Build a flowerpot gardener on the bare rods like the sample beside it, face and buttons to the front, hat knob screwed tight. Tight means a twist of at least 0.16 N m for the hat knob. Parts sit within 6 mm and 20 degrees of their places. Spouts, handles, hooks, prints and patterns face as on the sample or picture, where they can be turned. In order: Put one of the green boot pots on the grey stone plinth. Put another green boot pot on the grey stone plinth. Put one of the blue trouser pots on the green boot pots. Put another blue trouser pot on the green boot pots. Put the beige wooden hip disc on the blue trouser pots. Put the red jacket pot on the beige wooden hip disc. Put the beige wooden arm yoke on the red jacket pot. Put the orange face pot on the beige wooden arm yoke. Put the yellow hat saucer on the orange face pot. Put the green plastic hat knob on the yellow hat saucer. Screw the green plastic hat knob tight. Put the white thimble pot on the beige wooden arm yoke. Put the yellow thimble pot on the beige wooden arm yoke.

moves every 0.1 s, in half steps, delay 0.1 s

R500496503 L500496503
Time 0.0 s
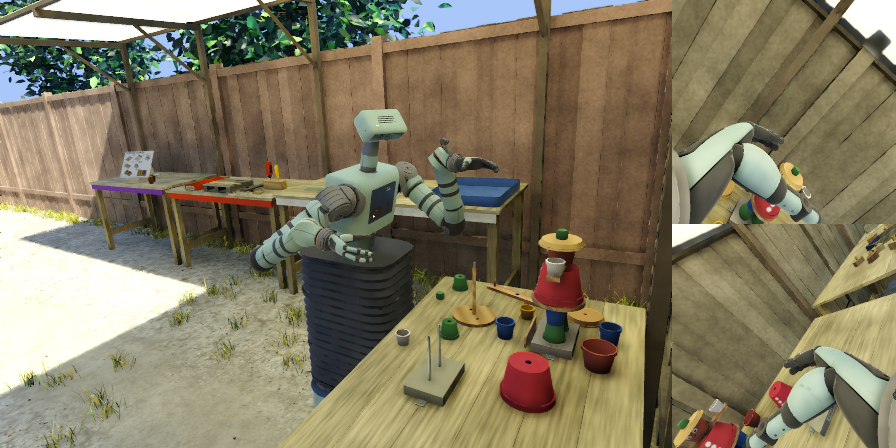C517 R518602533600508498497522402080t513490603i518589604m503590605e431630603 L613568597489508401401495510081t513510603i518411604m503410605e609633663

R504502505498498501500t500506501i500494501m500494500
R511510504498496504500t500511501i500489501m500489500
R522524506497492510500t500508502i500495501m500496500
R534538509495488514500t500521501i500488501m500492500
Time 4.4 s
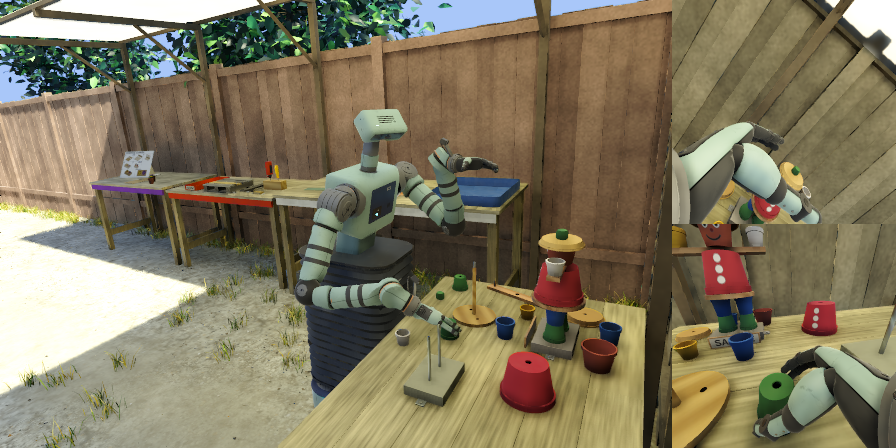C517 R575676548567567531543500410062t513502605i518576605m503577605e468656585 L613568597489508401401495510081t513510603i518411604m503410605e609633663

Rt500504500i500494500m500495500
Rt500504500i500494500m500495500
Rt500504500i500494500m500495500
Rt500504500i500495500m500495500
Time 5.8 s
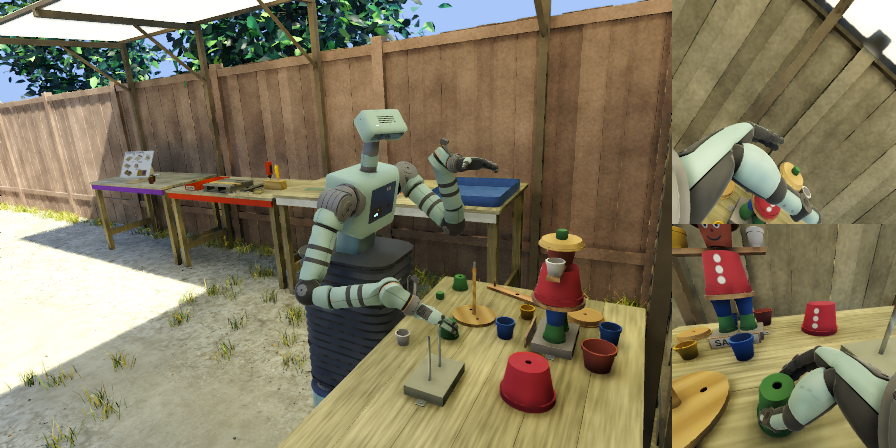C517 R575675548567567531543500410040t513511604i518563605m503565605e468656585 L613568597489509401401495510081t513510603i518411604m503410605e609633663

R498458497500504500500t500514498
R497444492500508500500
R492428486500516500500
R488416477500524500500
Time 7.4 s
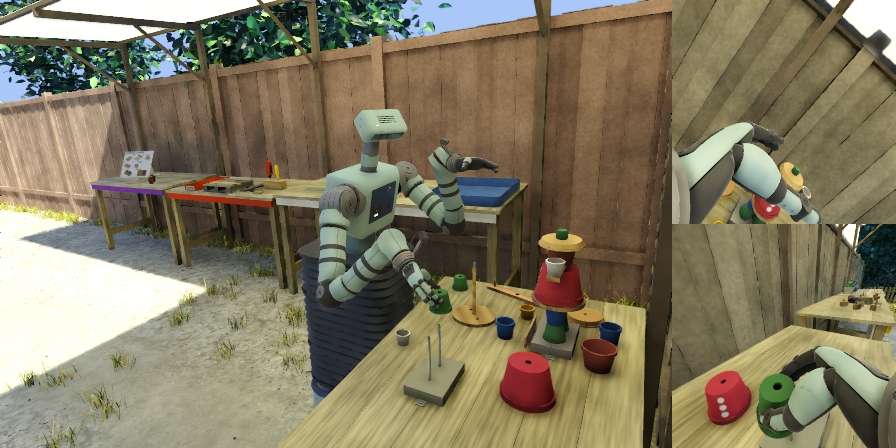C517 R559633506570567475465500406040t513511604i517562605m503565605e487652568 L613568597489509401401495510081t513510603i518411604m503410605e609633663

R487550472498514501500e487508512
R495552494
R500540503
R501526504
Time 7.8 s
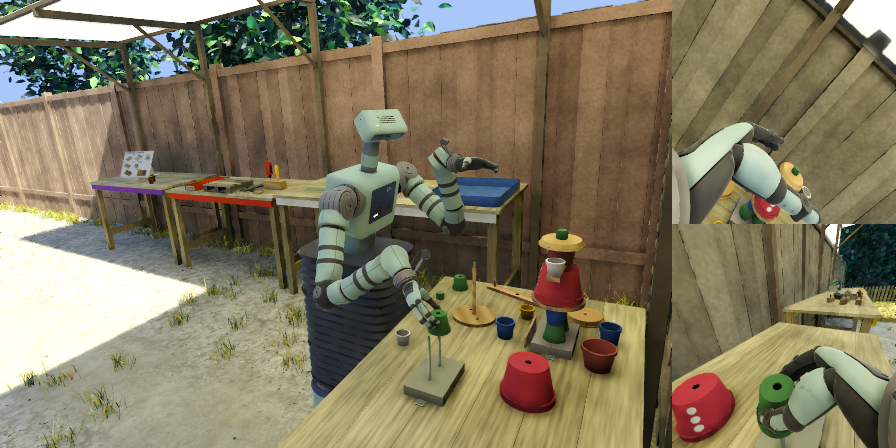C517 R556644500567567469458500409040t513511604i517562605m503565605e484653571 L613568597489509401401495510081t513510603i518411604m503410605e609633662

R500510503
hold
R500498503
hold
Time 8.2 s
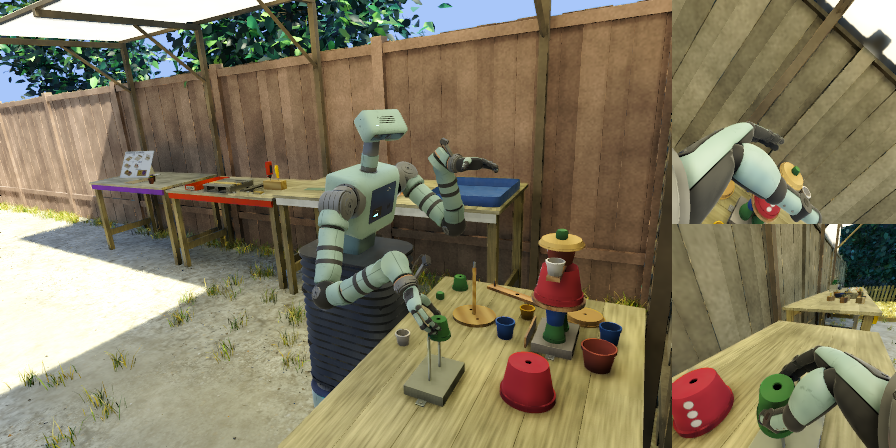C517 R557647500567567469458500409040t513511604i517562605m503565605e483654572 L613568597489509401401495510081t513510603i518411604m503410605e609633662

hold
R500498503
R500502503500500503500
R500504503498500504500
R501504502498500504500
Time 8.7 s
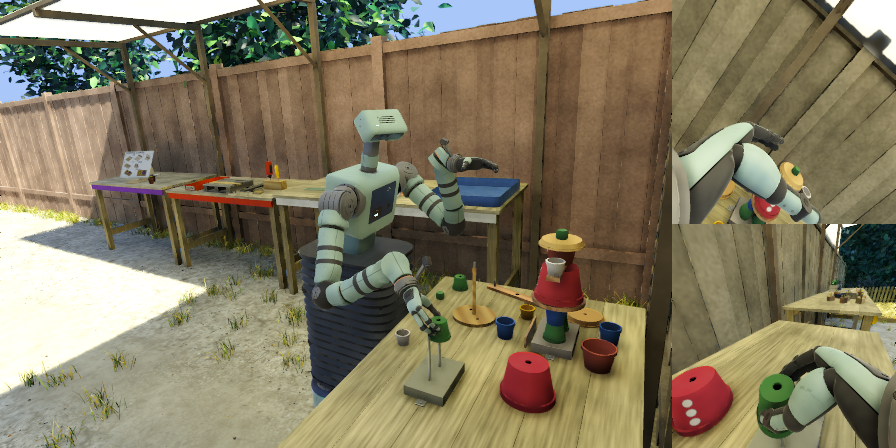C517 R557648500566568468458499409040t513511604i517562605m503565605e483654572 L613568597489509401401495510081t513510603i518411604m503410605e609633662

R501508502
R500512503
R498518504
R500526503
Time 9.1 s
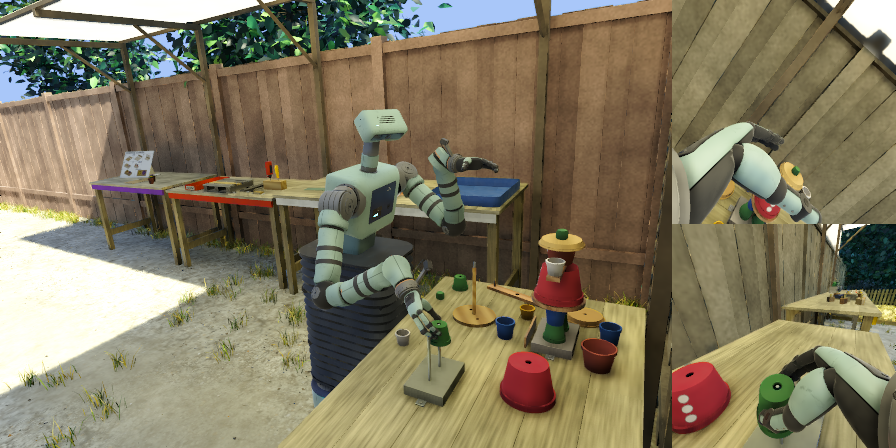C517 R557651500565569468458498409040t513511604i517562605m503565605e483655573 L613568597489509401401495510081t513510603i518411604m503410605e609633662

R501542504e487502510
R500554503
R500554503
R500550503
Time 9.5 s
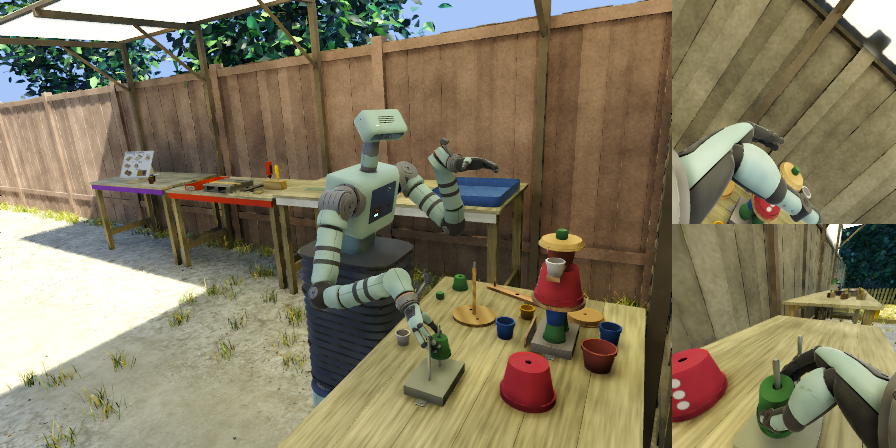C517 R557661500565569468458498409040t513511604i517562605m503565605e480655576 L613568597489508401401495510081t513510603i518411604m503410605e609633662

R500536503
R500522503
R498508504
hold
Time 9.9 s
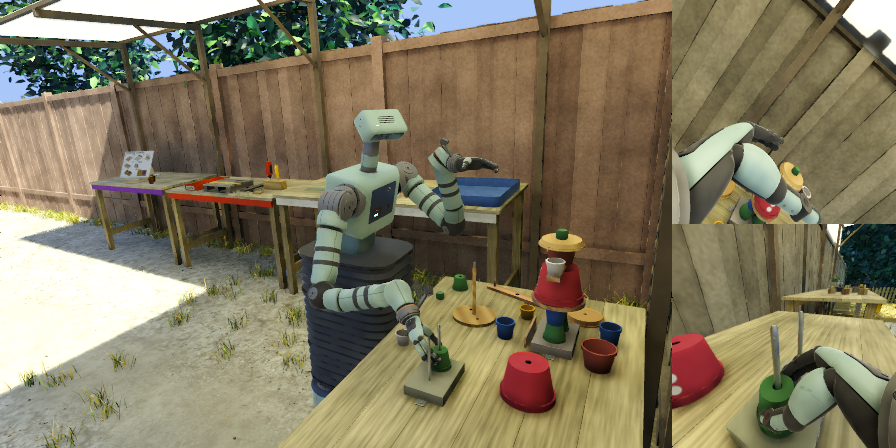C517 R557669500565569468458498409040t513511604i517562605m503565605e479657579 L613568597489509401401495510081t513510603i518411604m503410605e609633662

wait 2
Rt500508499i500496499m500497499
Rt499500500i500500501m500499500
Rt500499500i500501500m500501500
Rt500499500i500501500m500502500
Rt500498500i500502500m500502500
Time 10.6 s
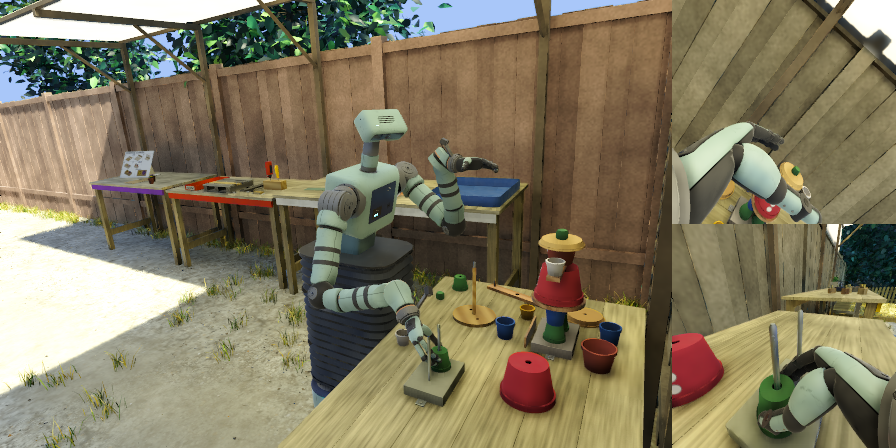C517 R557669500565569468458498409044t513509604i518564605m503566606e479657579 L613568597489509401401495510081t513510603i518411604m503410605e609633662

Rt500497500i500503500m500503500
Rt500492500i500510500m500508500
Rt500494500i500510500m500508500
Rt500497500i500508500
hold
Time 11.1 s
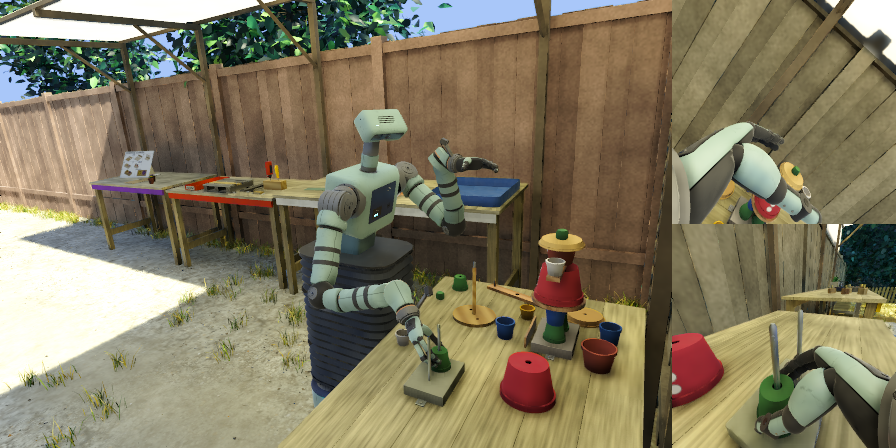C517 R557669500565569468458498409059t513502604i518574606m503574606e479657579 L613568597489509401401495510081t513510603i518411604m503410605e609633662

hold
hold
R492490506t500498500i500502500m500503500
R483482510
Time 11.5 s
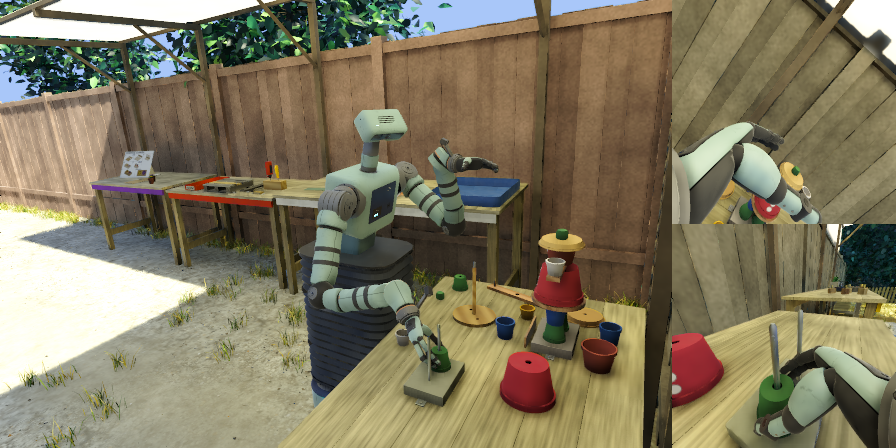C517 R557669500565569468458498409061t512502604i518576606m503576606e479657579 L613568597489509401401495510081t513510603i518411604m503410605e609633662

R473472520500498500500t500499500
R469466533500494500500e460492507
R482468556500484500500e452488513
R500474574500476500500e454490519
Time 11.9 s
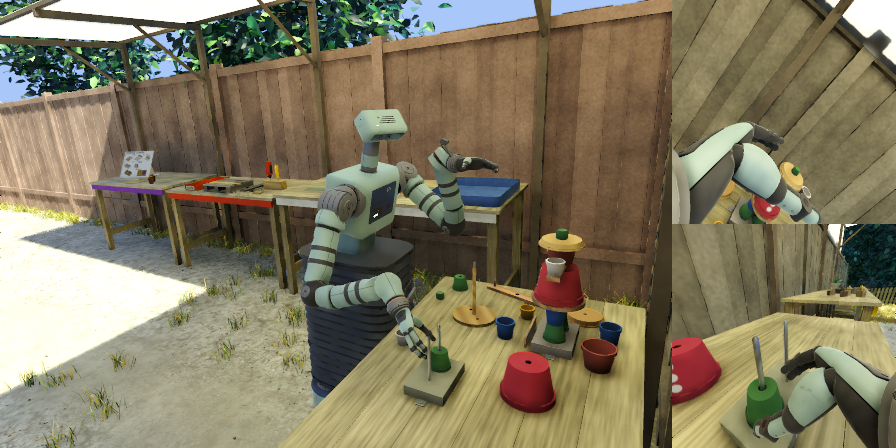C517 R551663508567569472463498407064t512501604i518578606m503578605e470656582 L613568597489508401401495510081t513510603i518411604m503410605e609633662

R520484587499470498500e461490519
R532492593500464497500
R537494594502462499500
R539496593502462499500
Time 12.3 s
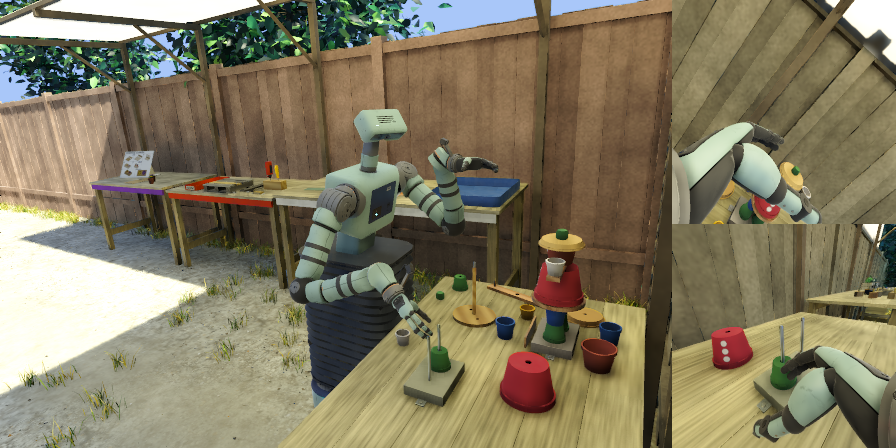C517 R557661528572568489487498401064t512501604i518578606m503578605e463654586 L613568597489508401401495510081t513510603i518411604m503410605e609633663

R539498590500462500500e480488497
R540500587502462499500e487488490
R542506581502462499500e495490484
R548512574502462499500e503492478
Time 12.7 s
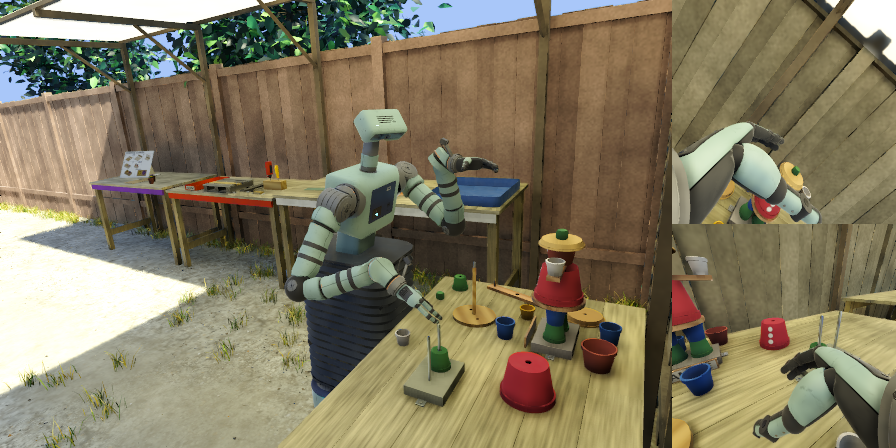C517 R564662545573568507511499401064t512501604i518578606m503578605e460652585 L613568597489509401401495510081t513510603i518411604m503410605e609633663

R551514569502464499500e513494473
R553514568502464499500
R552510576502462499500
R550504585502462499500
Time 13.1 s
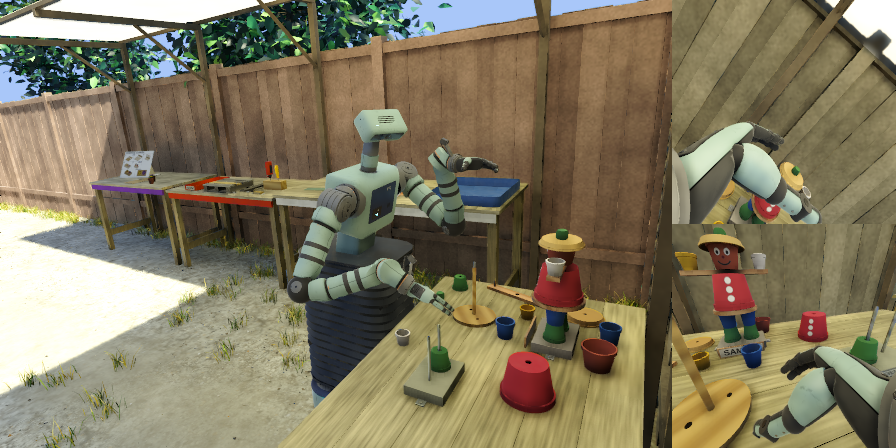C517 R575665561569568527537499407064t512501604i518578606m503578605e463651581 L613568597489509401401495510081t513510603i518411604m503410605e609633662

R549498590500462500500
R549496593502462499500
R546494593502464499500e550504473
R545492594502464499500e555504474
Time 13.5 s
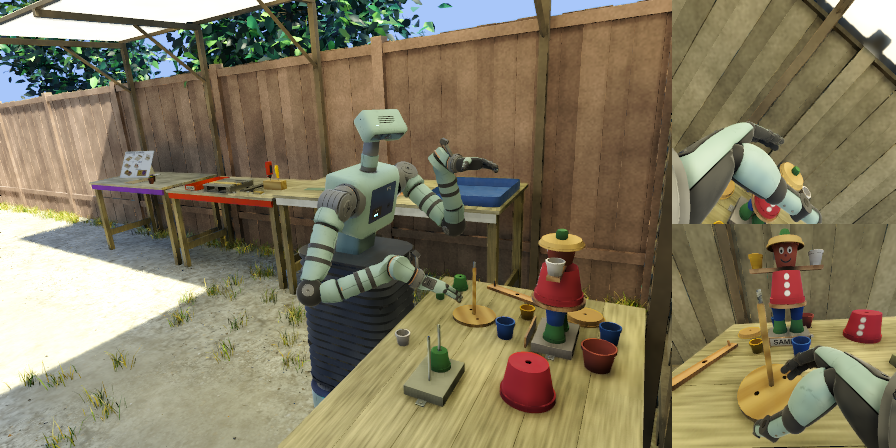C517 R586665583558567547563500422064t512501604i518578606m503578605e473653575 L613568597489509401401495510081t513510603i518411604m503410605e609633662

R546492595502464499500e563506478
R547492594500464500500
R546494593500466500500
R543494588502468499500
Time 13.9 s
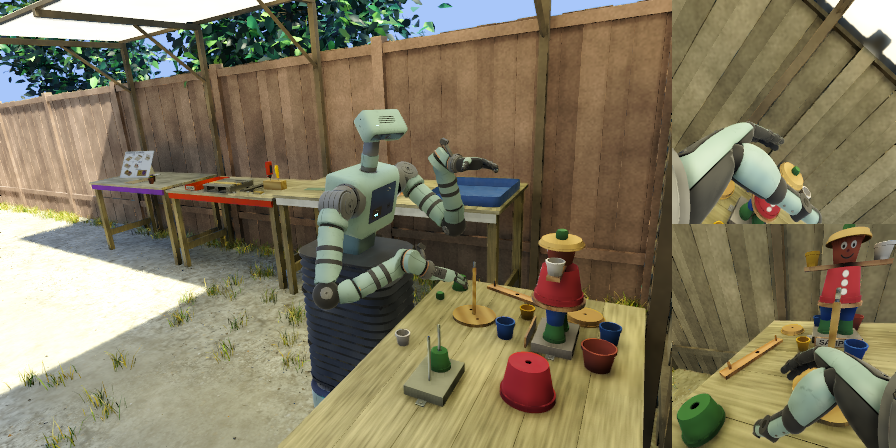C517 R594665601545567559579500439064t512501604i518578606m503578605e484655573 L613568597490509401401495510081t513510603i518411604m503410605e609633662

R537492577502472499500
R529492563500476500500
R521494545500482500500
R513496530500490500500
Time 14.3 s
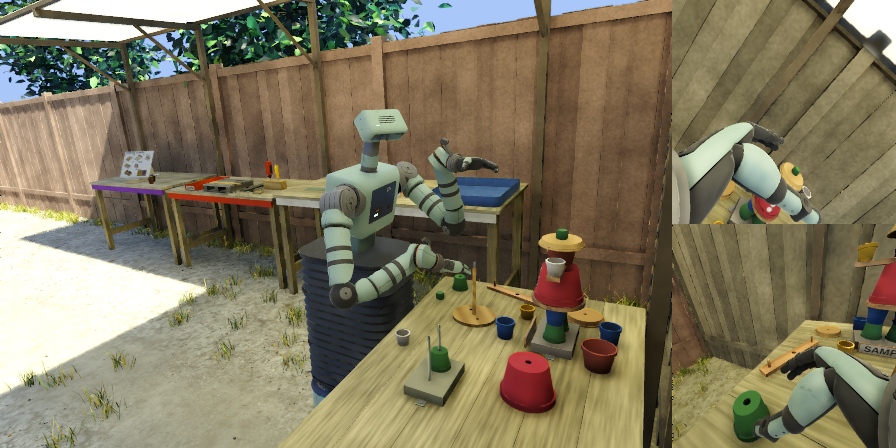C517 R601664618533566567590500456064t512501604i518578606m503578605e499656572 L613568597489508401401495510081t513510603i518411604m503410605e609633662

R506496515500496500500
hold
hold
hold
R500504507
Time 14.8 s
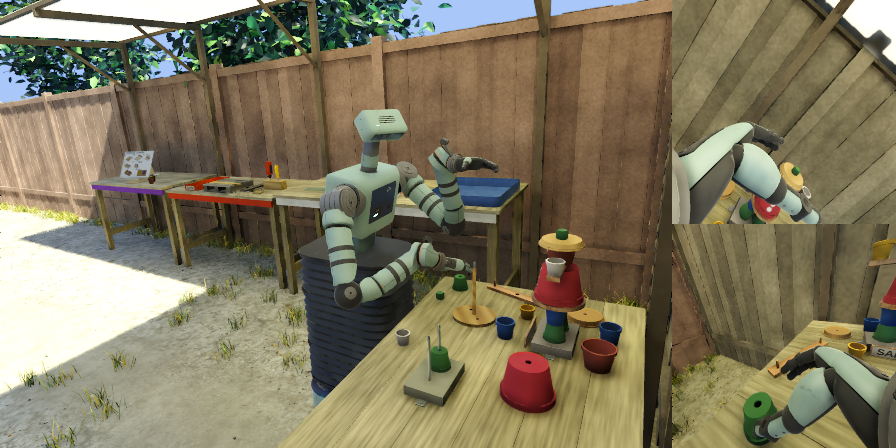C517 R602664619531566568591500458064t512501604i518578606m503578605e501656572 L613568597489508401401495510081t513510603i518411604m503410605e609633662

R505514514
R509524523
R511532529
R511536529
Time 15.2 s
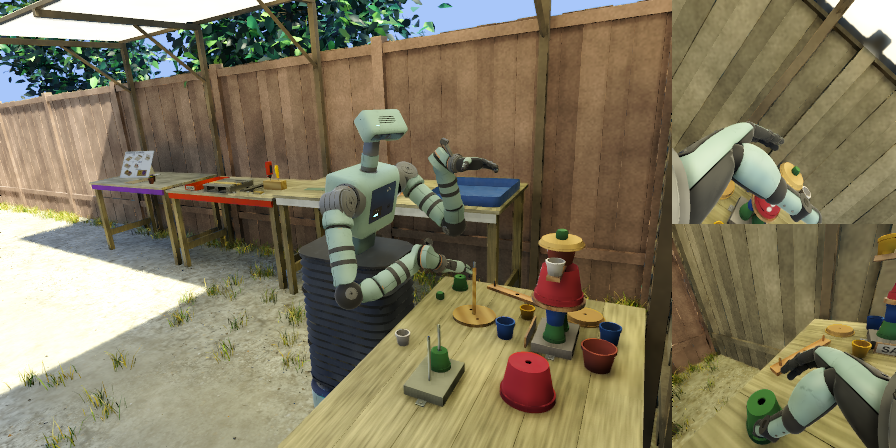C517 R604668623531566568591500458064t512501604i518578606m503578605e502658577 L613568597489508401401495510081t513510603i518411604m503410605e609633662

R509534523
R507526517
R504520512
hold
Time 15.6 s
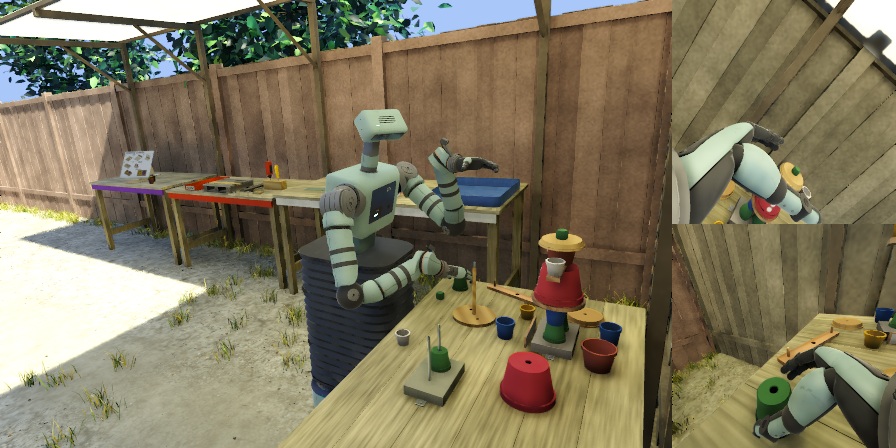C517 R606675627531566568591500458064t512501604i518578606m503578605e502661581 L613568597489508401401495510081t513510603i518411604m503410605e609633662

hold
R498498501
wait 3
Rt500506500i500496500m500495500
hold
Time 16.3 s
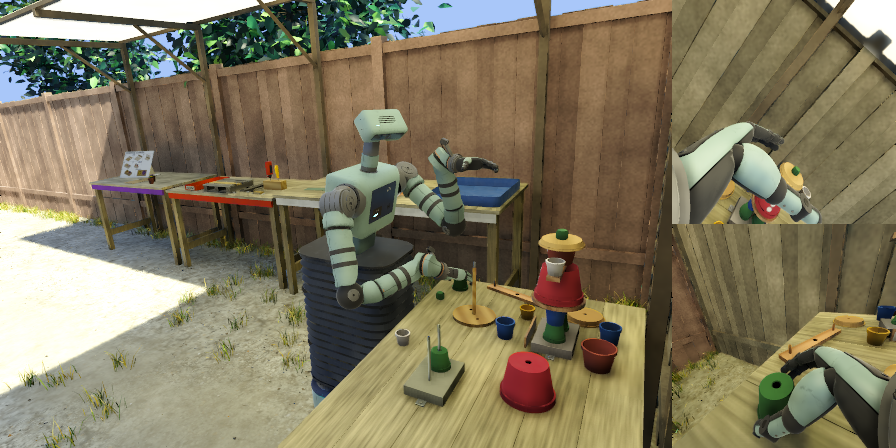C517 R606676627531566568591500458064t512501604i518578606m503578605e502661581 L613568597489508401401495510081t513510603i518411604m503410605e609633662

Rt500506500m500495500
Rt500505500i500496500m500495500
Rt500505500m500495500
Rt500505500i500496500m500495500
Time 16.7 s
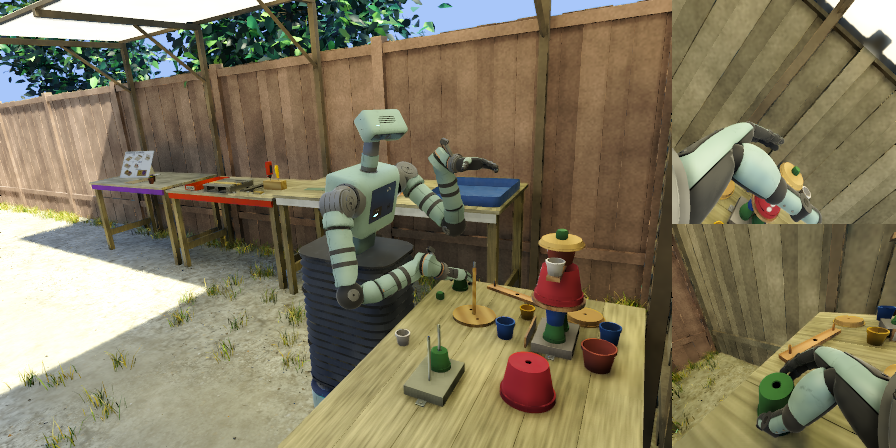C517 R606676627531566568591500458051t513508604i518572606m503571606e502661581 L613568597489508401401495510081t513510603i518411604m503410605e609633662

Rt500505500i500496500m500495500
Rt500504500i500496500m500495500
Rt500499500i500496500m500500499
Ri500495500
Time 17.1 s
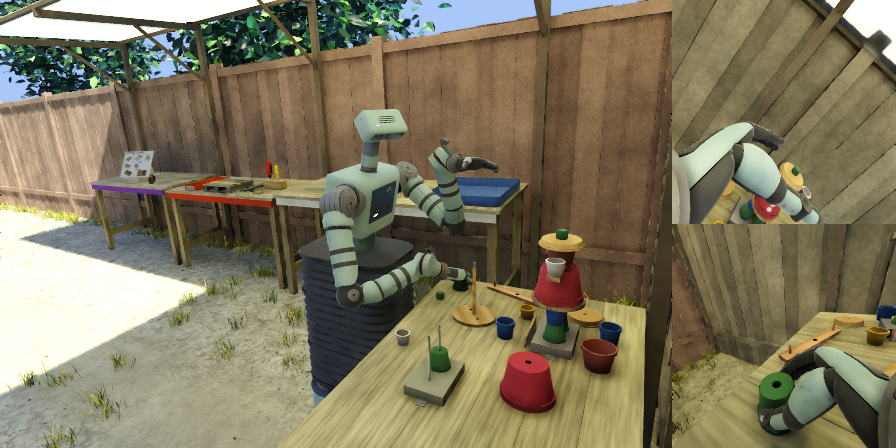C517 R606676627531566568591500458044t513511604i518568606m503568606e502661581 L613568597489508401401495510081t513510603i518411604m503410605e609633662

Ri500495500
Ri500499500
Rt500507499i500497499m500498500
Rt501513499i500494499m500497500
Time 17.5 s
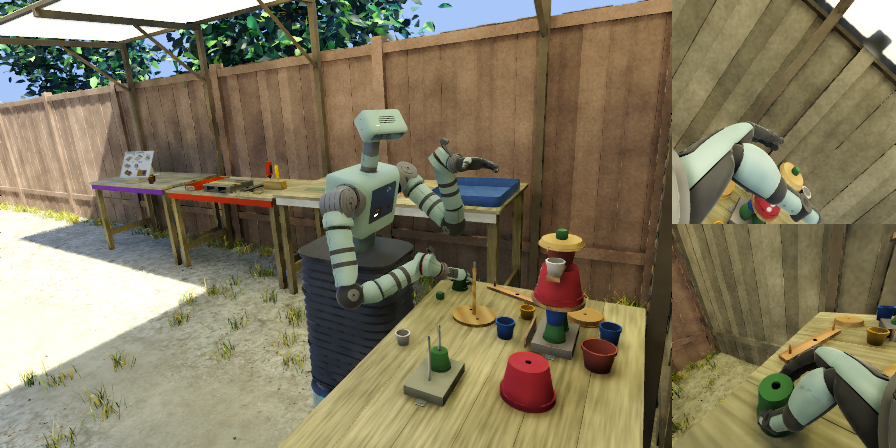C517 R606676627531566568591500458042t513511604i518565605m503567605e502661581 L613568597489508401401495510081t513510603i518411604m503410605e609633662

Rt501515498i500491498m500496499
Rm500496500
R498490501t501514498i500490498m500495499
R499480498
R494468489
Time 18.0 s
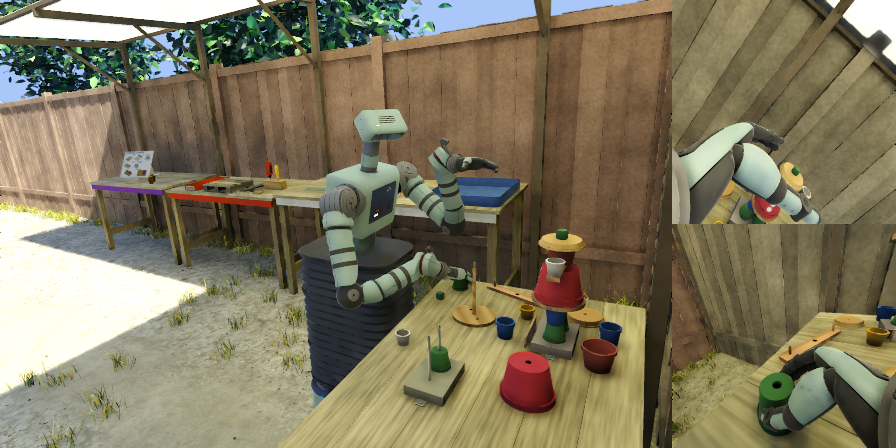C517 R606675627531566568591500458041t513512604i518564605m503567605e502661581 L613568597489508401401495510081t513510603i518411604m503410605e609633662

R487458475500504500500
R474456455500508500500
R462460431500512500500
R455462416500516500500
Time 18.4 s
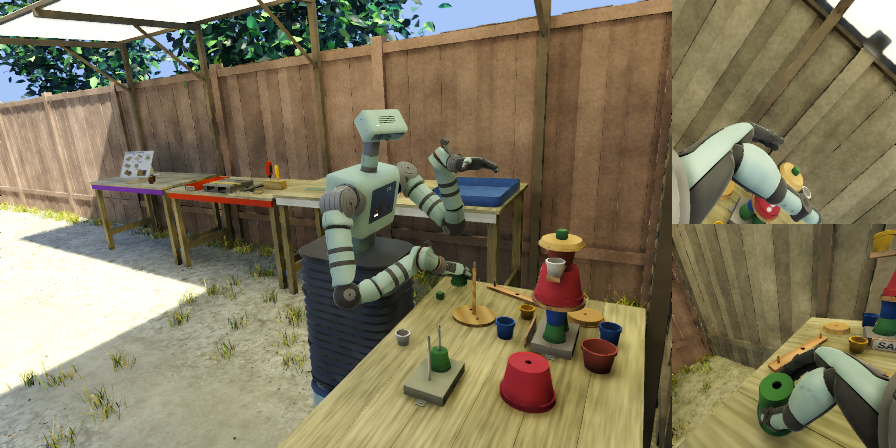C517 R602667619534566566589500454041t513512604i518564605m503567605e500659577 L613568597489508401401495510081t513510603i518411604m503410605e609633662

R455462412497516500500e443464453
R455464412498516501500e442456451
R453464410500516500500e439454455
R453464410500516500500e439450461
